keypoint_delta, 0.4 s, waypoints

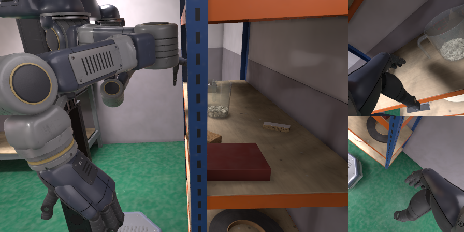R -171 286 288, -44 89 7, 90 44 8, 78, tips 15 0 124, 21 93 126, 4 93 125, -12 94 122, -28 95 107. L 47 243 1110, 24 97 5, -96 24 -16, 96, tips 15 12 123, 21 -106 124, 4 -106 125, -13 -107 122, -28 -104 102. Camera 376, -2 36 93, 100 5 0

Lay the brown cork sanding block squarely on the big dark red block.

R523538573464448476437489471t500500500i500500500m500500500r500500500l500500500 L504545559525503500515481515
